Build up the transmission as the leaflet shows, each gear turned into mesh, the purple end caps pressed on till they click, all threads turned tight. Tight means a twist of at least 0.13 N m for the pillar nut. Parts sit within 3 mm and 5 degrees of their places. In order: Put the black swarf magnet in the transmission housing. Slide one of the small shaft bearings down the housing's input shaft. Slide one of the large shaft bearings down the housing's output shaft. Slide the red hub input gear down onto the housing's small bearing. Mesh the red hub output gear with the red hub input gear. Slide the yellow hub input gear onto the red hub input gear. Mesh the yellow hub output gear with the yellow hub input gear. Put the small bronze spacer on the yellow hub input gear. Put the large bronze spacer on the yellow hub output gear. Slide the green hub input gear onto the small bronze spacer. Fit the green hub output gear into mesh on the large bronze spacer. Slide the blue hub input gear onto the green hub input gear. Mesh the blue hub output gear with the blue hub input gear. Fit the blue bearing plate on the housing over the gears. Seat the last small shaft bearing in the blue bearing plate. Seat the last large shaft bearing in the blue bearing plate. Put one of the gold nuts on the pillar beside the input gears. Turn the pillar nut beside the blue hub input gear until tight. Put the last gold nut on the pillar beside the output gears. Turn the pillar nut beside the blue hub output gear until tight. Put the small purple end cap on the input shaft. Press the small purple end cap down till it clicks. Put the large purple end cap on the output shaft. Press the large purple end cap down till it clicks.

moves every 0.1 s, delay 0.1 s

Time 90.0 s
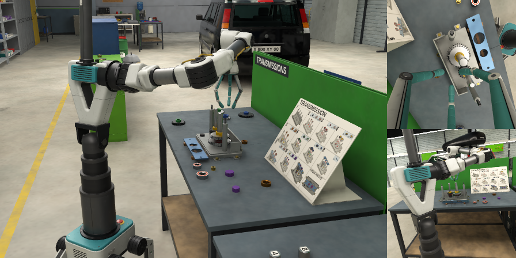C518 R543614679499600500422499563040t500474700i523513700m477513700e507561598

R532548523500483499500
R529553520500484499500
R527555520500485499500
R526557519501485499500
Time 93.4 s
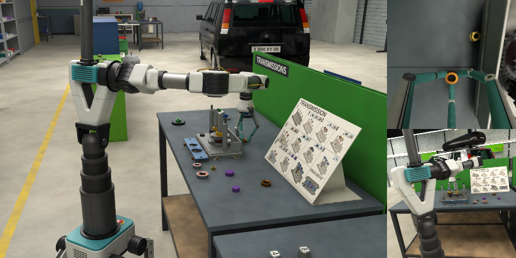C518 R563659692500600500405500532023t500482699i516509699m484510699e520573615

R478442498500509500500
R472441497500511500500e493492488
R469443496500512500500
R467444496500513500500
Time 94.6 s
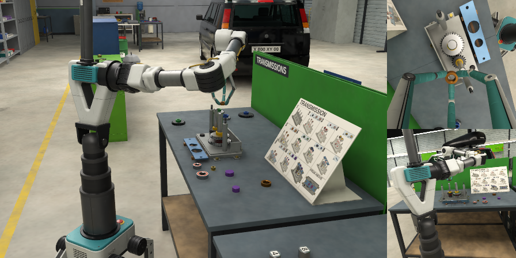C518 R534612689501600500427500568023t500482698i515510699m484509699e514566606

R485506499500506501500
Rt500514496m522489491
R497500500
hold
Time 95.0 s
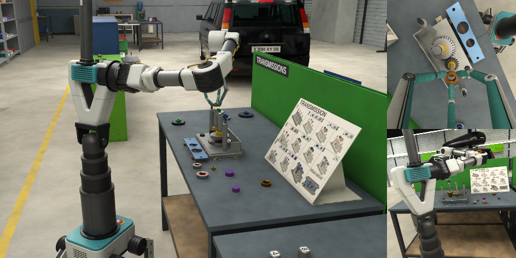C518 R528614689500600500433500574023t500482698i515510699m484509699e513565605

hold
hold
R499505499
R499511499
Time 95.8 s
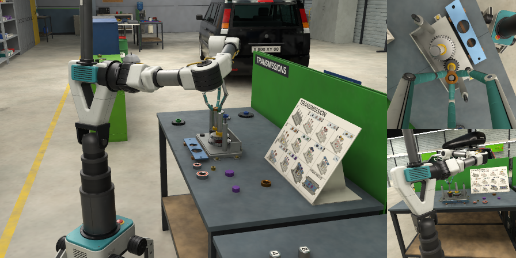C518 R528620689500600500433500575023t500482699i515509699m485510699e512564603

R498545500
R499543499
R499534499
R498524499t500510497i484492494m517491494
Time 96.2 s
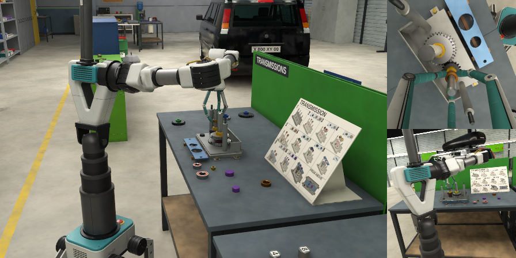C518 R528635689500600500433500575023t500482699i515509699m485510699e511563602

Rt500503499i494497498m506497498
Rt500499500i501500500m499500500
R499499500t500499500i501500500m499501500
Rt500498500i502500500m499501500
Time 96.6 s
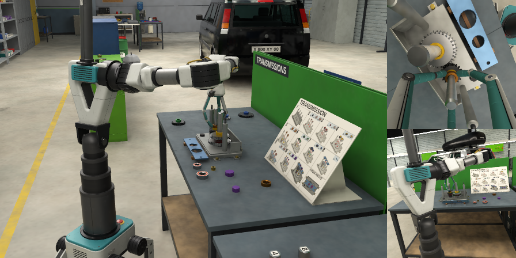C518 R528640689500600500433500575026t500480699i516510699m482510699e510563601

Rt500498500i502501500m499501500
Rt500495500i505503500m496502500
Rm496502500
Rt500497501
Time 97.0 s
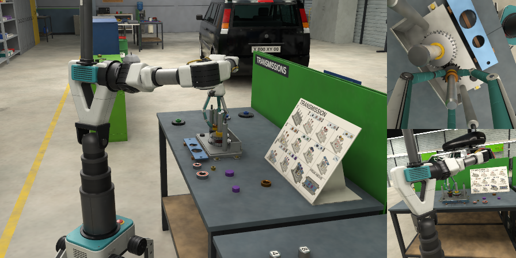C518 R528640689500600500433500575034t500476699i520512699m480512700e510563602

R498491500t500498501
R498478500i501500500m499500500
R498459499e500503500
R499443498
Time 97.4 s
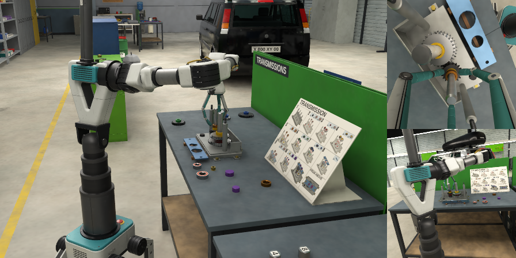C518 R528636689500600500433500575039t500474700i522513699m478513700e510563601

R500438494t500496500i504502500m496502500
R503442487
R508455474
R515470458
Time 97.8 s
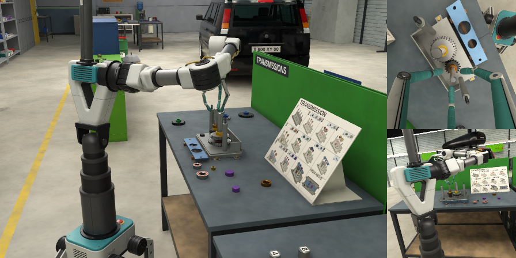C518 R529618686500600500433500575047t500470700i526515700m474515700e510563601

R520482445e464484463
R523491436e457486458
R525497432e456489461
R526502431e457491465
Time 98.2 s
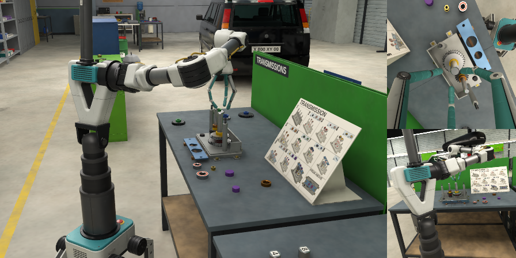C518 R535612669500600500433500574048t500470700i526515700m474515700e500558591

R526507431e461496470
R524514432e466501475
R524521434
R523527436
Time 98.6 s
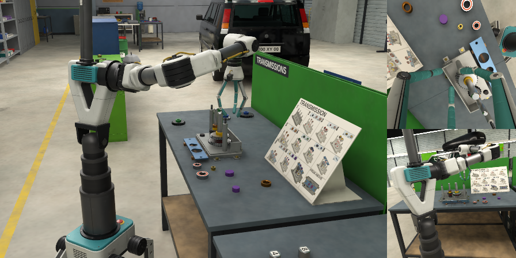C518 R544615646500600500433499574048t500470700i526515700m474515700e487556581

R523530437
R523531437e483510488
R523531437e487512490
R523531437e491513493
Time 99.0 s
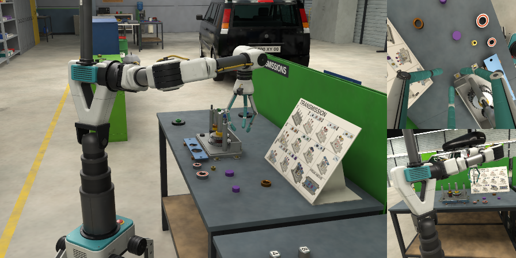C518 R552625625499600500433499574048t500470700i526515700m474515700e478558575

R523532438e495513495
R523532438e499514497
R523531438e503515499
R523531438
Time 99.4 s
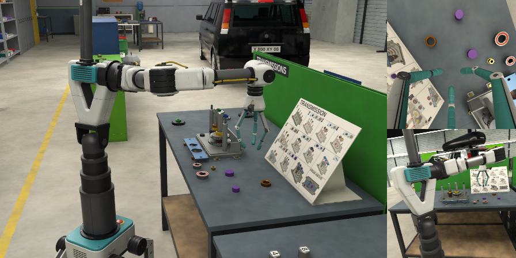C518 R560636605499600501433499575048t500470700i526515700m474515700e475562573

R521533442
R519536449
R515536460
R509532474
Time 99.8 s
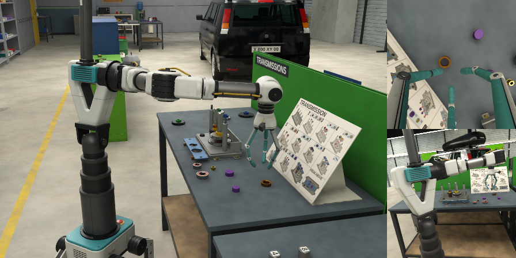C518 R566647586499600501433499574048t500470700i526515700m474515700e477566573

R505523486
R501513495
hold
hold
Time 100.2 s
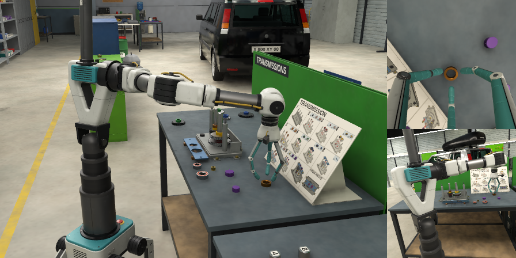C518 R568655580500600500433500575048t500470700i526515700m474515700e479570574

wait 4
R500498502
hold
hold
hold
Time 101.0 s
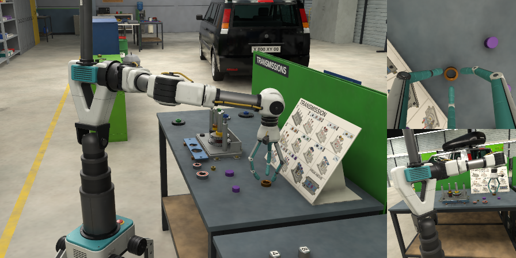C518 R569655581500600500433500575048t500470700i526515700m474515700e479570574

hold
R499507501e507509503
R499514501e508513503
R499518501e508515503
R499516500
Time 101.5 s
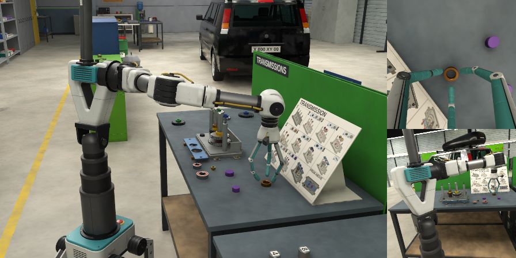C518 R569657581500600500433500575048t500470700i526515700m474515700e479571574

R499510500
hold
hold
Rt500503500i498499500m503499500
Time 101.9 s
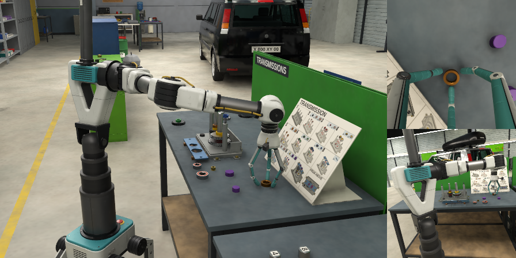C518 R569662581500600500433500575048t500470700i527515699m474515700e479574574

Rt500509500i493496500m507496500
Rt500502500i498499500m502499500
Rt500507498i490494498m510494498
Rt500514496i483490495m517490495
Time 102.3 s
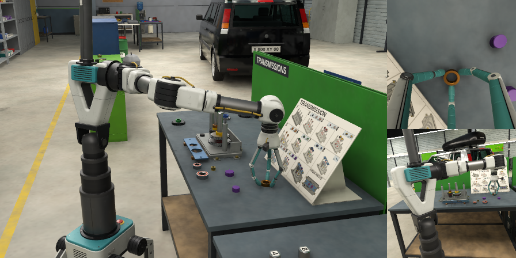C518 R569662580500600500433500575038t500475700i522513699m478513699e479574574

Rt500518495i478488493m522487493
Ri480489493
Rm520488493
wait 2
R497486505
R495473510
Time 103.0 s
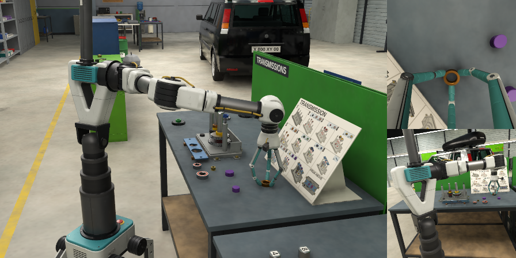C518 R569662580500600500433500575031t500478699i520511699m481511699e479574574

R489461523
R484457536
R479457548e493485498
R476459554e495487499
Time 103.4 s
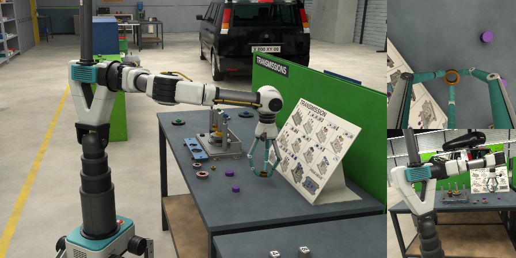C518 R567652586500600500433500575031t500478699i520511699m481511699e477568573

R475461556e497489500
R475462557e502488503
R475462558e505489504
R475462558e508489506
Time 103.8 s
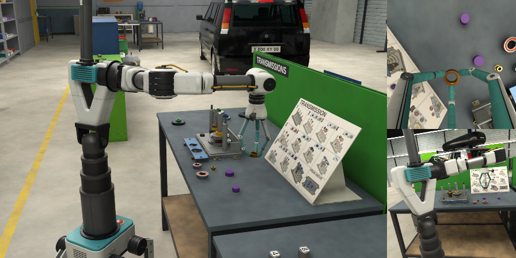C518 R559639604501600499433501575031t500478699i520511699m481511699e474563572

R474463558e510489507
R474463558e514491509
R474463559e517492511
R475463558e521494513
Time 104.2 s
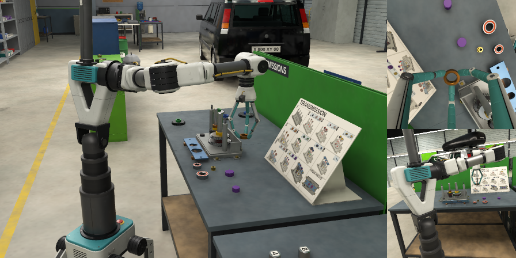C518 R551627623500600499433501575031t500478699i520511699m481511699e476559574

R474465559
R474467560
R473475562
R472483563
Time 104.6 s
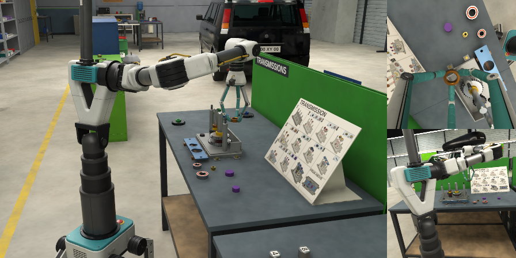C518 R544616642500600499433501575031t500478699i520511699m481511699e482556578

R472492562e535505524
R474498557
R479503546
R485506533
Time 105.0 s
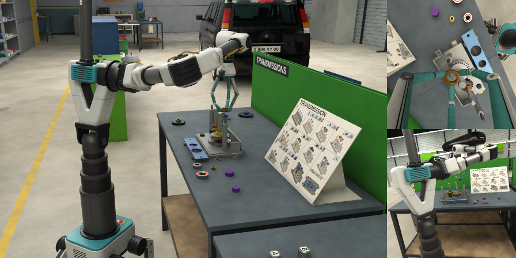C518 R535612663500600499433501575031t500478699i520511699m481511699e494556586

R491505519
R495502508
hold
Rt500515496i479490493
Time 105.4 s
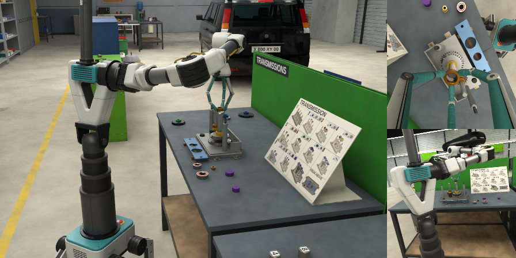C518 R532614671500600499433500575031t500478699i520511699m481511699e499558590

hold
hold
hold
hold
R498499499
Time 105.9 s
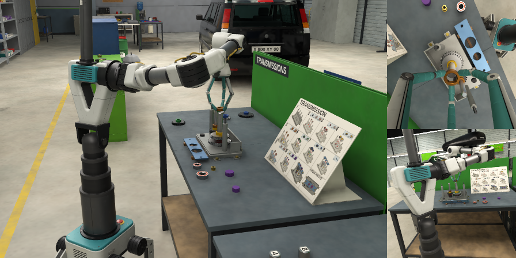C518 R532614671500600500433500575031t500479699i519512699m481511699e499558590

hold
hold
R498498499i480488493m521488492
hold
hold
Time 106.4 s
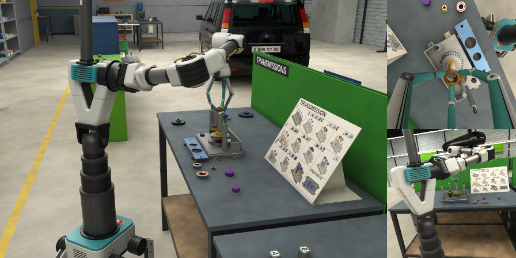C518 R532614671500600500433500575031t500479699i519512699m481512699e499558590

R498504500
R498511500
R498518499
R498523499
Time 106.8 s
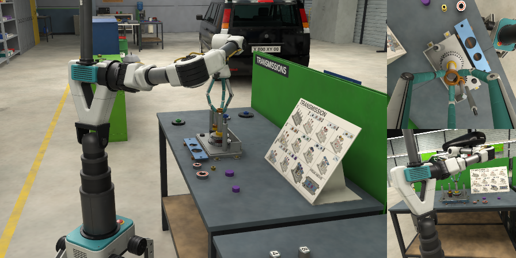C518 R532617671500600500433500575031t500479699i519511699m481512699e499558590

R498532499
R498541500e498505497
R498545499
R498543500
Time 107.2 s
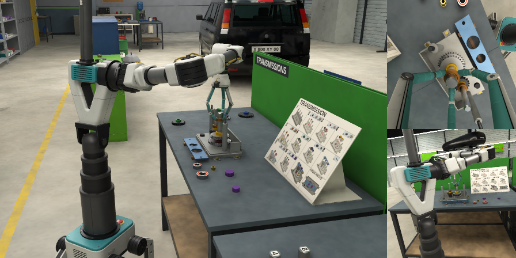C518 R532628671500600500433500575031t500479699i519511699m481512699e498558589

R498534499
R498524500t500511497i484492495m516491495
R499513499t500504499i495497499m506497499
Rt500499500i501500500m500501500
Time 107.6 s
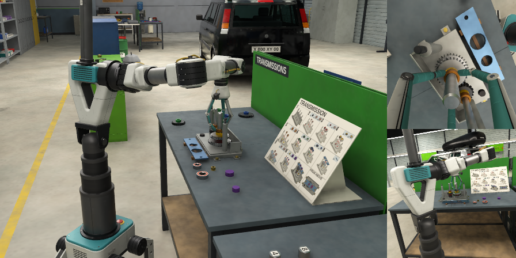C518 R532639671500600500433500575032t500478699i519512699m480512699e498559589

R498499500t500499500i501500500m499501500
Rt500498500i502501500m499501500
Rt500498500i502501500m499501500
R499498500t500495500i504503500m496502500
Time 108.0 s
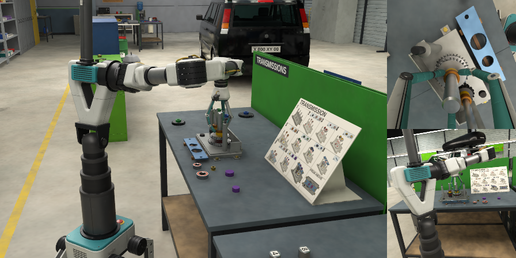C518 R532640671500600500433500575036t500476699i522513699m478513700e498559589

Rt500495500i504502500m496502500
Rt500496500
Rm498500500
R498496500t500502501i498499500m502498500
R498485500t500502500i497498499m504497499
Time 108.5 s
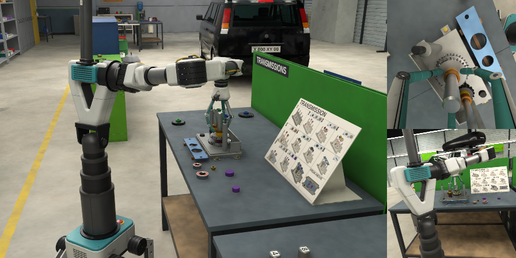C518 R532640671500600500433500575046t500470699i526515699m474515700e498559589

R498470500t500507498i490494497m511494497
R499451500t500501500i499500500m501499500e499500499
R498439501t500506499i494496499m506496499e501501500
R496436505t500498502i504502502m496503502e507502506
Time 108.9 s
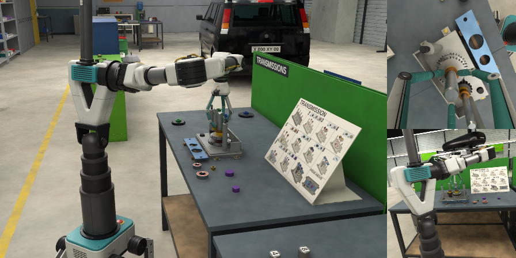C518 R532633671500600500433500575032t500476698i519511698m482511698e497558589

R492441511500499500500t500498501e512501511
R486455523m495503501e517494519
R479469537500498500500e523491527
R472484550500497500500e532498538
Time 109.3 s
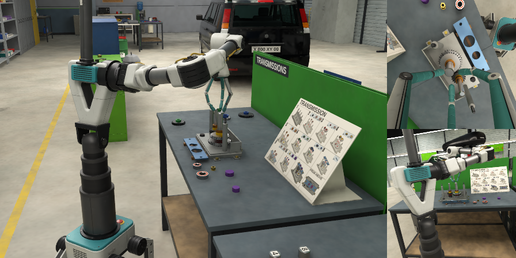C518 R529612676500600500433500574039t500474700i523513699m478513700e503557594

R467494559500497500500e544522550
R465502563500497501500
R465508564500497501500
R465513563500497501500e544564583
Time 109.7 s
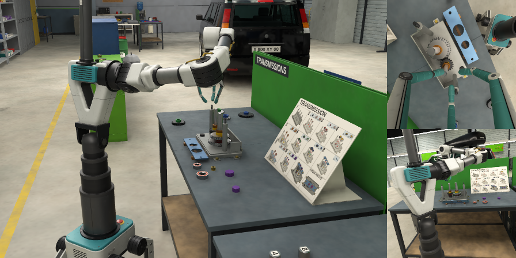C518 R520610694500600500430500572040t500474700i523513699m477513699e519569614

R465516562500497500500e531547579
R465519561500497499500e521530571
R465523560500496499500e514518563
R466528559e509510558
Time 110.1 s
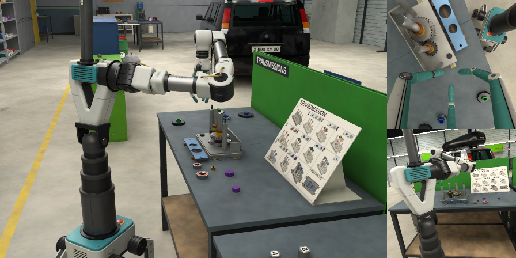C518 R510616715500600500428500570040t500474700i523513699m477513699e529583641

R467529559501497500500e505502554
R467529559501497500500e503495551
R467530558501497500500e500495552
R467530558501497500500e497501554
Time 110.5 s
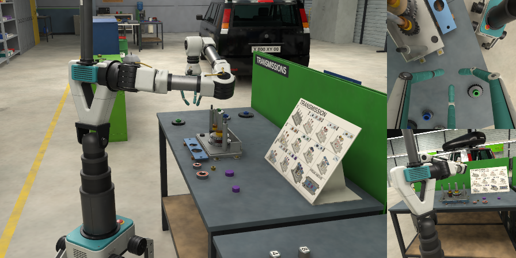C518 R501625732500600499426501567040t500474700i523513699m477513699e531584656

R467530558501497500500e494508556
R467530558501497500500
R468531558501497500500
R471533553501497500500
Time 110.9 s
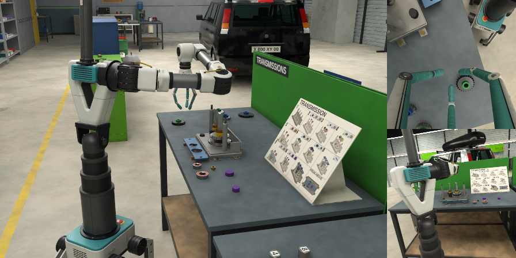C518 R490635752500600499424501564040t500474700i523513699m477513699e529585676

R474536545501497500500
R481534531
R487529519
R494519509
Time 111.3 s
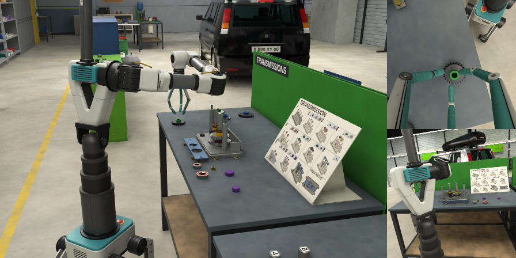C518 R482647768500600499422500562040t500474700i523513699m477513699e524590692

hold
hold
R498500499
hold
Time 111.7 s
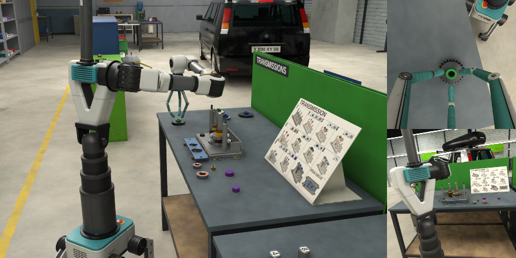C518 R481652770500600500421500562040t500474700i523513699m477513699e523593694

hold
hold
R499506500
R499513500
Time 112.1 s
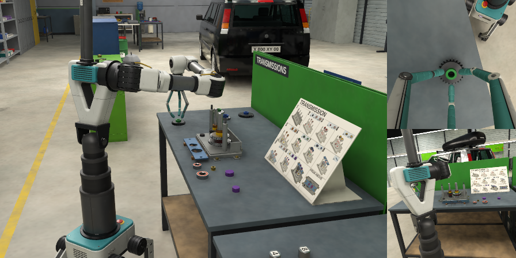C518 R481652770500600500421500562040t500474700i523513699m477513699e523593693

R499517500
R499516500
R499510500
hold
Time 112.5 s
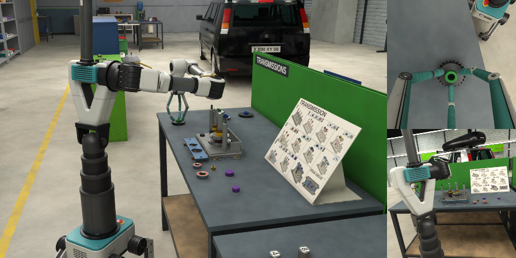C518 R481658770500600500421500562040t500474700i523513699m477513699e523595693

hold
Rt500503500i498499500m502499500
Rt500509500i493496500m507496500
Rt500503499i497498499m503498499
Rt500512496i484491495m515491495
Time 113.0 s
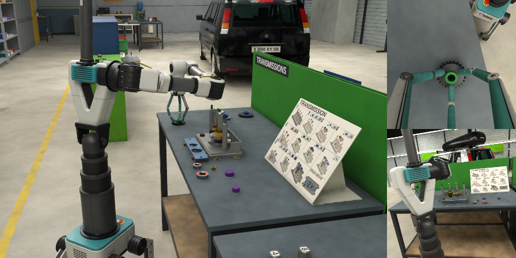C518 R481658770500600500421500562033t500478700i520512699m480512699e523595693

Rt500522492i473485489m527484489
Rt500528489i466480484m535480484
Rt500527490
hold
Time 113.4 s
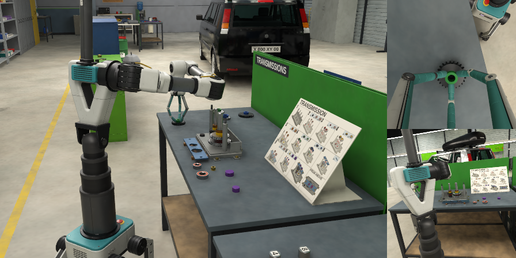C518 R481658770500600500421500562023t500482698i515509698m484509698e523595693

hold
R500486496
R503473491
R510460480500501500500
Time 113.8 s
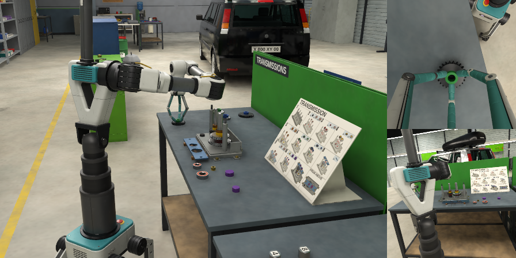C518 R481657770500600500421500562023t500482698i516509698m485509698e523595693

R517453469500502500500
R523452459500503500500
R527455453500503500500
R528457450500503500500
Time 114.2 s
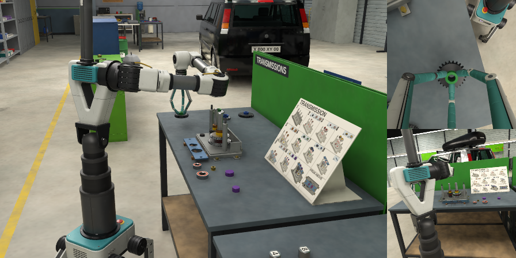C518 R487643760500600500423500564023t500482698i516509698m485510698e527590685

R529459449500503500500
R528458449499503500500i466482484
R528458449499503500500
R528459449499503500500e502481445
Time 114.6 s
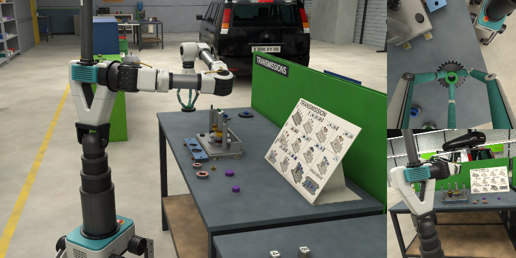C518 R497630743500600501425499566023t500482698i516509698m485510698e530584667

R528459449499503500500e499482445
R528459449500503499500
R528460449499503499500
R530465447499503499500
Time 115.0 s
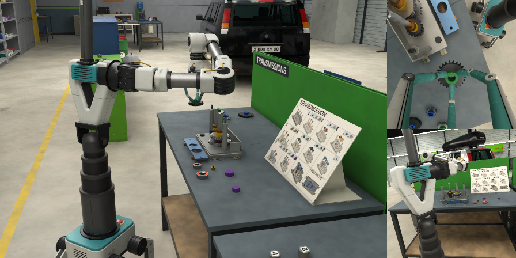C518 R508616724500600501428499569023t500483698i516509698m485510698e530577645

R531470445499504500500
R533479443500504500500
R532487441500504500500
R531494443500503500500
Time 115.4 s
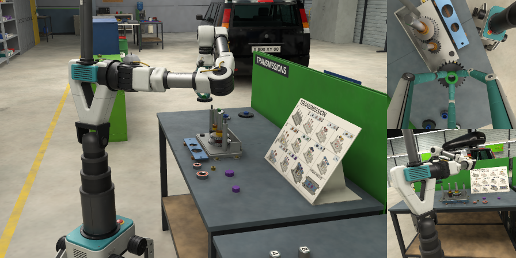C518 R517609708500600501430499572023t500483698i516509698m485510698e527574631

R528498448499503500500e475495444
R523501459e479498457
R516502470499502499500e483500468
R509501483e489499480
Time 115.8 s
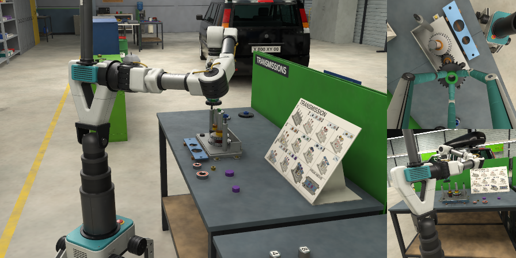C518 R526610692499600500432499574023t500483698i516509698m485510698e519572612

Rt500525491i465481483m532479484e494499489
hold
hold
hold
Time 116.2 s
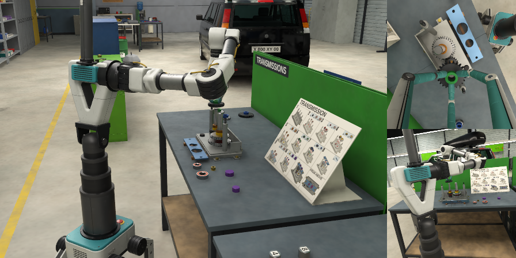C518 R528610689500600500433500574023t500482698i515509698m484509698e516572608

R498504500
R498511500
R498519500500501500500
R498523500500502500500
